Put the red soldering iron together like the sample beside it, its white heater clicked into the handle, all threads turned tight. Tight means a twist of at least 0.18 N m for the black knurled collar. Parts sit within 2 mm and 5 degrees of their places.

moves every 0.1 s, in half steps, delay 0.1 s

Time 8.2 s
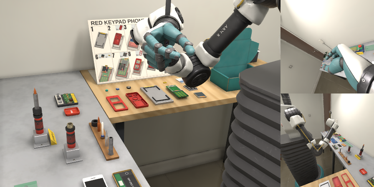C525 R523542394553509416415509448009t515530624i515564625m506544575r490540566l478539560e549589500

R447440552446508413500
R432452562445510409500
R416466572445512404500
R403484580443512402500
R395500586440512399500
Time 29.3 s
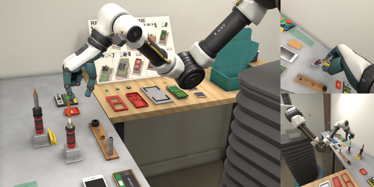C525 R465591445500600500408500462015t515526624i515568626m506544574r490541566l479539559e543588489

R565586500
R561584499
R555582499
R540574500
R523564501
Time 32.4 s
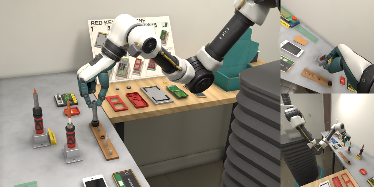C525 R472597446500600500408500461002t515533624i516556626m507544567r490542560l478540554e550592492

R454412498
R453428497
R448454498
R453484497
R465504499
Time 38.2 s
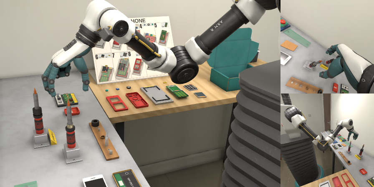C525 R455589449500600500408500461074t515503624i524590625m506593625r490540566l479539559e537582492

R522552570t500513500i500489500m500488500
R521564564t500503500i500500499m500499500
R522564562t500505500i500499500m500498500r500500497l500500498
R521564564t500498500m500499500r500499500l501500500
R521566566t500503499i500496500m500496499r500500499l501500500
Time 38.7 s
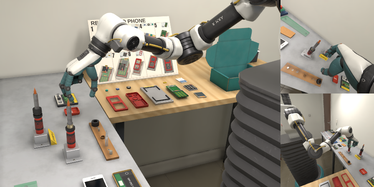C525 R460602467500600500408500461050t515515625i524580625m506581625r490541566l478539559e545576522

R520566563t500502500m500496500r500500501l500500501
R520566563t500504500i500499500m500499500
R518564556t500506500i500498500m500499500r500501498l500500498
R513562544t500502500i500499500m500499500r499500500l501500500
R508554526t500498500r500500501l500500501
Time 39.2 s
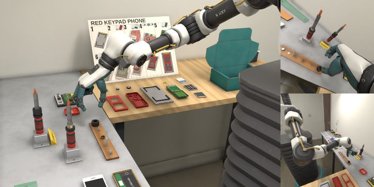C525 R465620483500600500408500461042t515520624i524576625m506577625r490540565l479539559e553564540

R505544510
R502528501
hold
R501500498
hold
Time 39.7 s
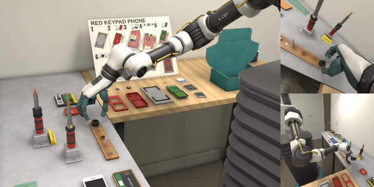C525 R466630487500600500408500461042t515518624i524575625m506576625r490540566l478539560e557569538

hold
R501508498
R501520498
R503528499
R503524499
R501512498
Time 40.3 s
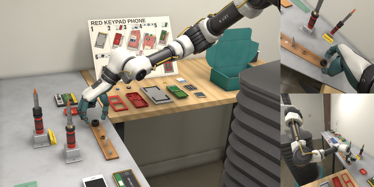C525 R466634487500600500408500461042t515518624i524575625m506576625r490540566l478539560e558573535

R501502498
R501498498
hold
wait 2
Rt500505500i500496500m500496500
hold
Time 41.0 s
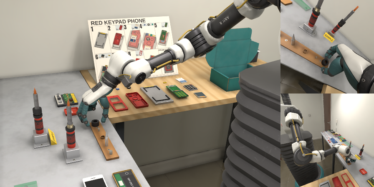C525 R466636487500600500408500461042t515518624i524575625m506576625r490540566l478539560e559575534

Ri500496500m500496500
Rt500504500i500496500m500496500
Rt500504500i500496500m500496500
Rt500504500i500496500m500496500
Rt500504500i500496500m500496500
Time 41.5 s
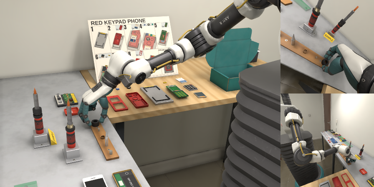C525 R466636487500600500408500461029t515525624i524569625m506569625r490540566l478539560e559575534

Rt500504500i500496500m500496500
Rt500504500i500496500m500496500
Rt500502500i500495500m500496500
Ri500499500m501500500
Rt501507498i499499499m500499499r500500499l501500499
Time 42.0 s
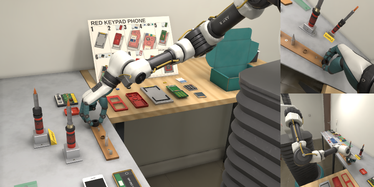C525 R466636487500600500408500461021t515528625i524563626m506564625r490540566l478539560e559575534

Rt501512497i499497499m500497499r500500497l501500497
Rt501512496i499495498m499495498
R501494498t501511497i499494498m500494498r500500497l501500497
R503478499i499493498r500500497l501500498
R501460496500498500500l500500498
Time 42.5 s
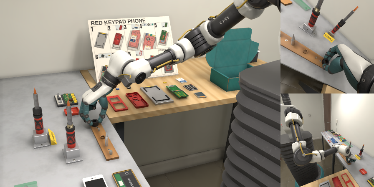C525 R466635487500600500408500462019t515531624i524564625m506564625r490540562l479539556e559575534

R501442490500492500500r500500497l500500498
R502432480500484500500
R503426457500472500500r500500497l500501498
R504424436500464500500
R502422423500458500500
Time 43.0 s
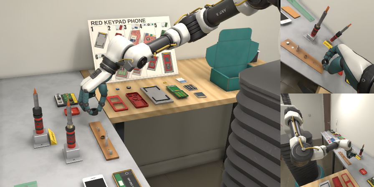C525 R466622483500600500412500452019t515530624i524564625m506564625r491540559l479540554e553563540

R498424422500458500500r499501499l500501498
R489424425500458500500
R481424429501460498500
R472422432500460500500r500501499l500501499
R465424434500460500500
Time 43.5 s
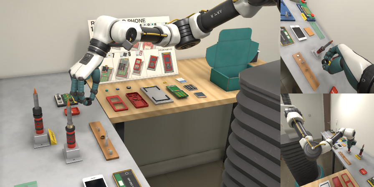C525 R464603465500600500435500424019t515530624i524564625m506564625r490541557l478541551e543567529

R462426435500458500500
R466436436500458500500r500502499
R473458439500458500500
R484484446500460500500
R494510467499460502500
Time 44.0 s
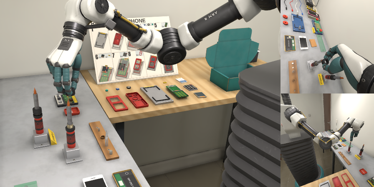C525 R455588447501600500470500405019t515530624i524564625m506564625r490543556l478542550e528571501

R500522487499460502500
R503526499500458500500
R503522499500462500500
R503514499499476502500
R504504499499490502500
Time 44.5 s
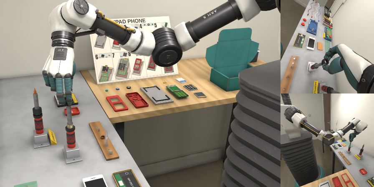C525 R454594444501600500504500400019t515530624i524564625m506564625r490543556l478542550e523568489

R504496501
hold
hold
hold
hold
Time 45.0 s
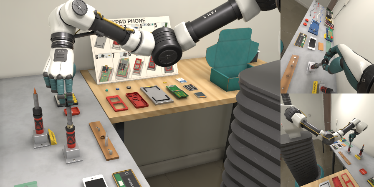C525 R454594444500600500506500400019t515530624i524564625m506564625r490543556l478542550e523567488

R503496503
R504496506
R504496506
hold
hold
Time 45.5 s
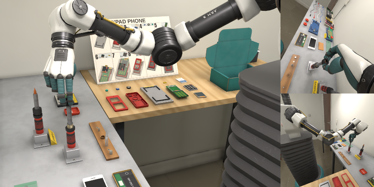C525 R454594445500600500506500400019t515530624i524564625m506564625r490543556l478542550e523567489

hold
R503508499500484500500
R503518499502468501500
R503526499502460501500
R503530499500464500500
R504540499500476500500
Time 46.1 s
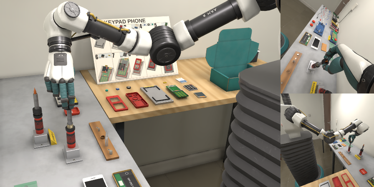C525 R454598445500600500523500403019t515530624i524564625m506564625r490543556l478542550e521565484

R504546499
R506542502
R504530501
R504520499i499494499m499494498
R503514499
